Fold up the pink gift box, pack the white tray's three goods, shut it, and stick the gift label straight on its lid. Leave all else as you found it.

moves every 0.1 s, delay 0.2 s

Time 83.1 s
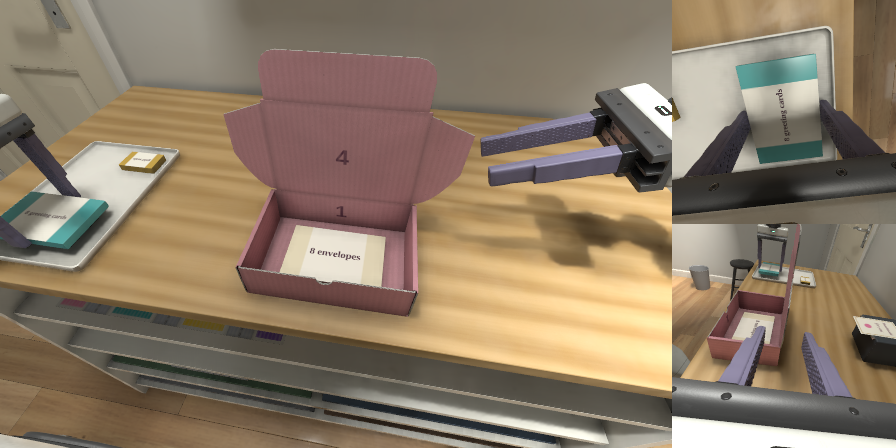C547 R547556329407535515516500599050e629547248 L386586334500600500483500401092e367529262 E510548

L547482489500500500500
L553492487
L555494486
L556495487501500499500
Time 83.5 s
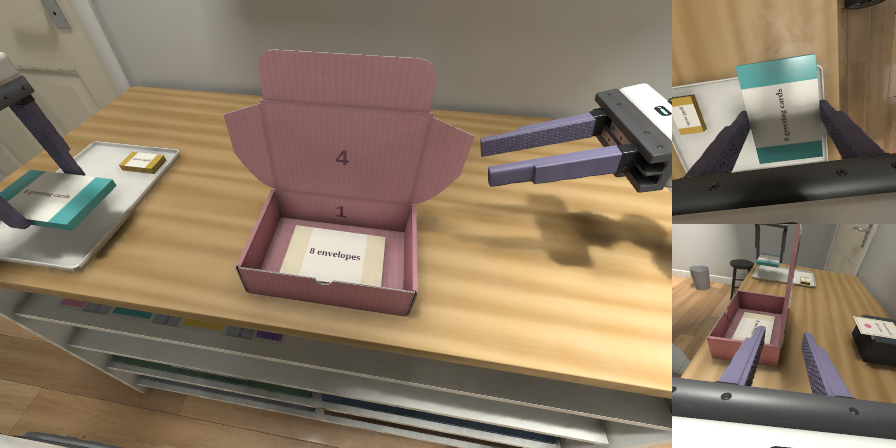C547 R547556329407534515516500599050e629547248 L401574331500600501483501401092e369524265 E510548

L556496488e513482518
L556497489e517477521
L556497490e521475523
L556499490
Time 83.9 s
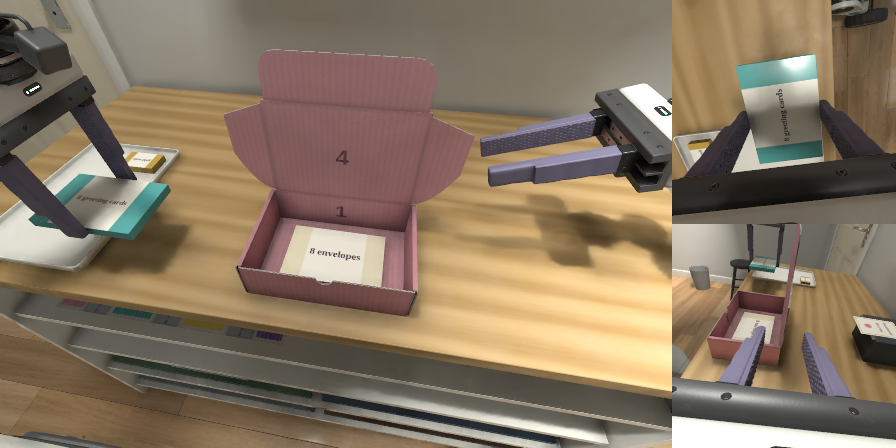C547 R547556329407535515516500599050e629547248 L425572325500600502483502401092e373517272 E510548

L557499491
L557500492
L558500493e538478527
L558500494e542479525
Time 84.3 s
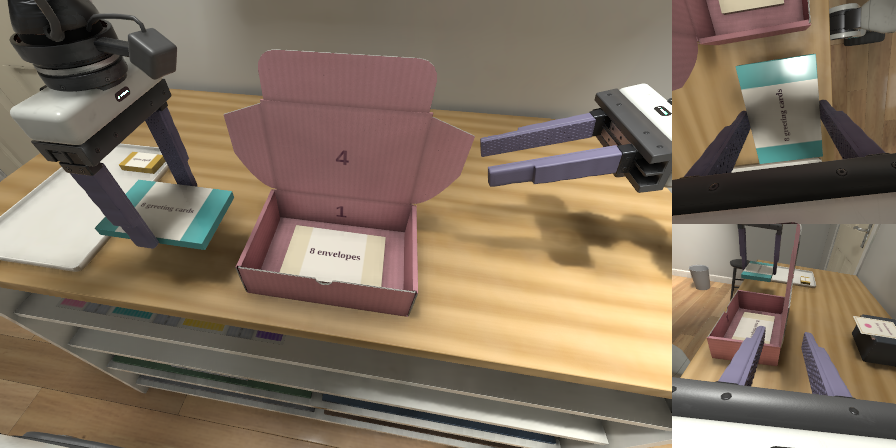C547 R547556329407535515516500599050e629547248 L446571321499600502484502401092e384507283 E510548

L557500494e545483524
L557502495e547487522
L558504498e550491520
L553506501e547496517
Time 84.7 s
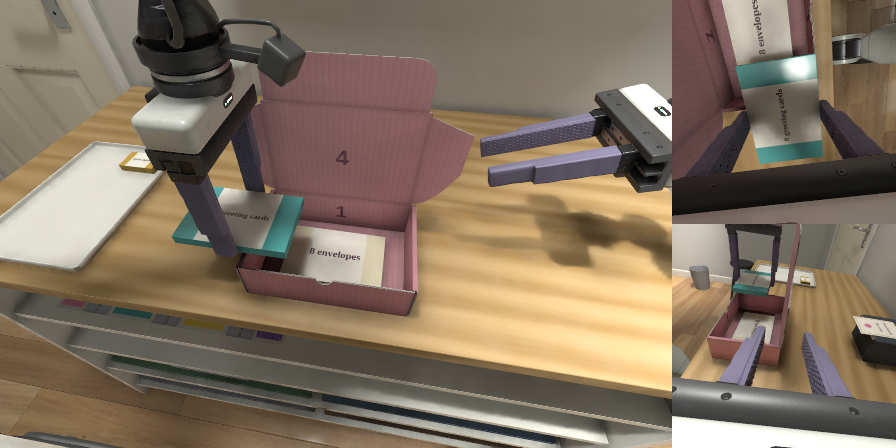C547 R547556329407535515516500599050e629547248 L471571318499600502483502401092e403498294 E510548

L543507503e539499513
L529505503
L513503502
hold
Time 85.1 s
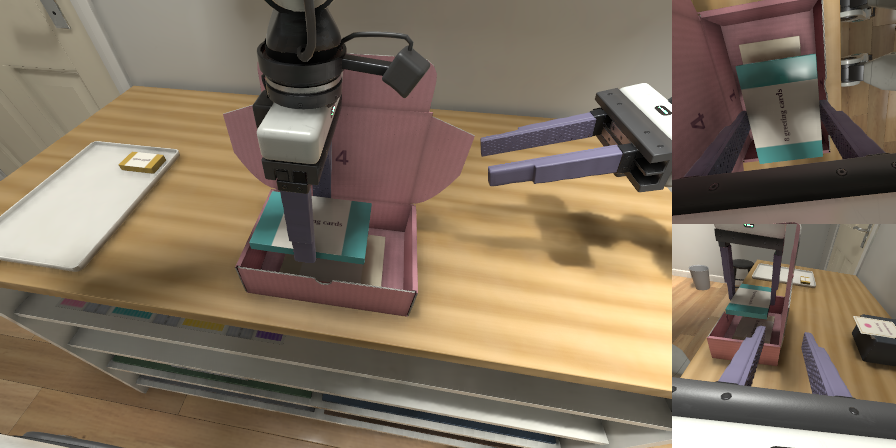C547 R547556329407535515516500599050e629547248 L496573317499600501484501401092e423495302 E510548

hold
hold
L503505502500501500500
L505512504
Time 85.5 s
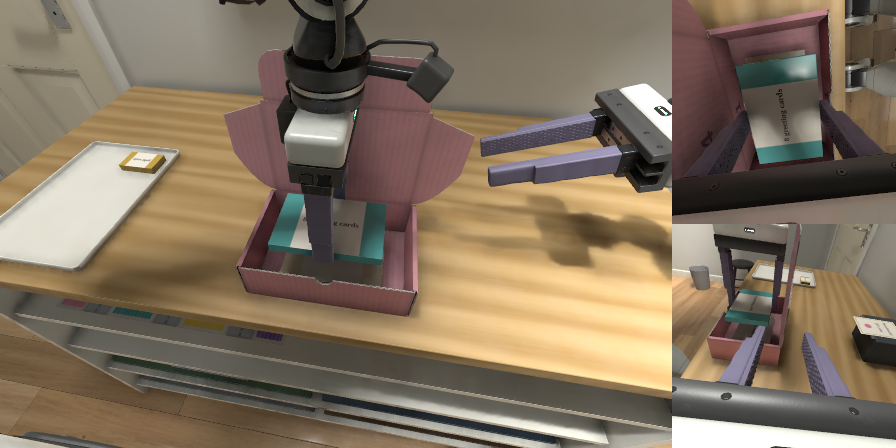C547 R547556329407535515516500599050e629547248 L499574318500600502484502401092e426496303 E510548

L504518503
L502522501
L500524500
L500523500
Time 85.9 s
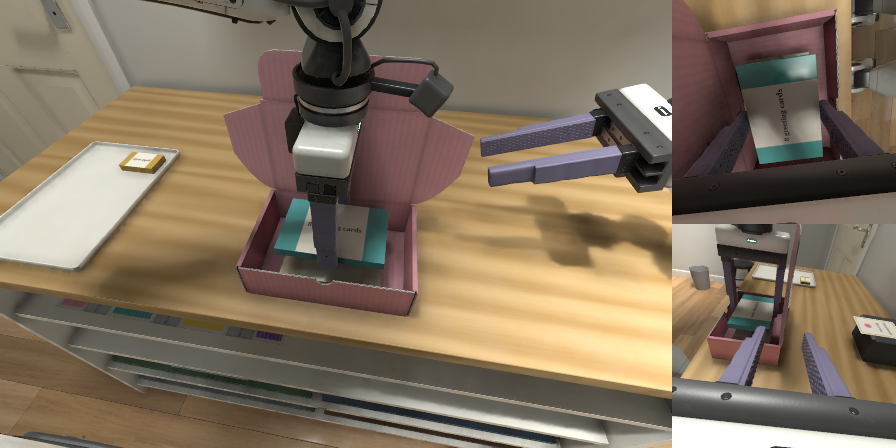C547 R547556329407534515516500599050e629547248 L500579319500600501483501402092e428498304 E510548

L500517500
L500509500
hold
L500501500
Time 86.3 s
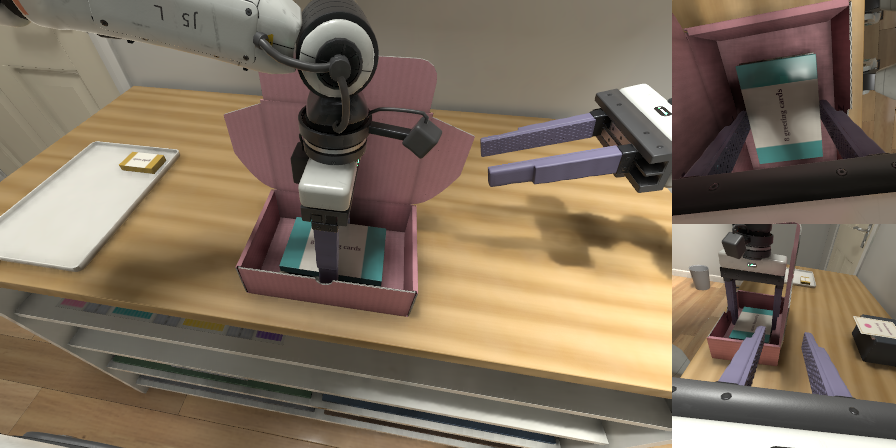C547 R547556329407535515516500599050e629547248 L501588319500600502483502402092e429502307 E510548

hold
hold
L500499500500500500508
hold
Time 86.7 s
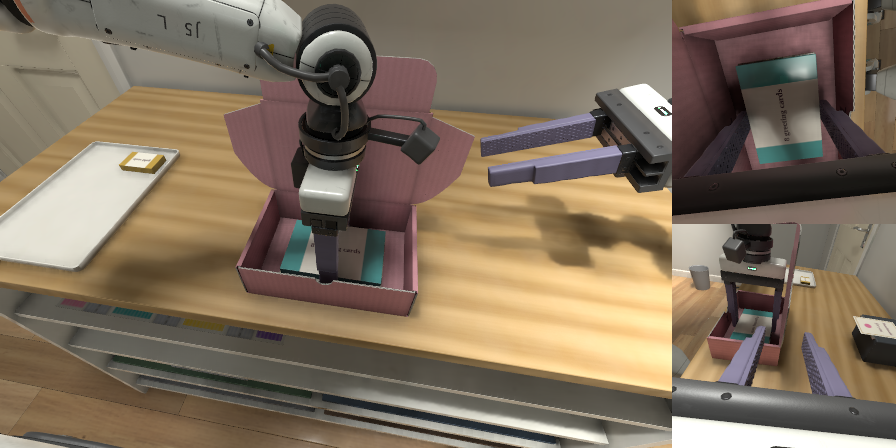C547 R547556329407534515516500599050e629547248 L501589319500600502483502402092e429502307 E510548

hold
L500500500
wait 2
L500498500
L500485500
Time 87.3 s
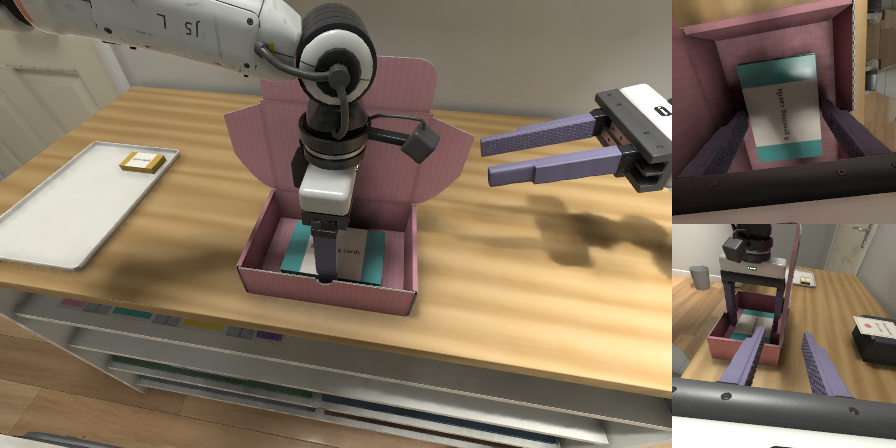C547 R547556329407534515516500599050e629547248 L501589319500600502483502402100e429502307 E510548

L498470500e495485492
L487461498
L474461497
L457473498
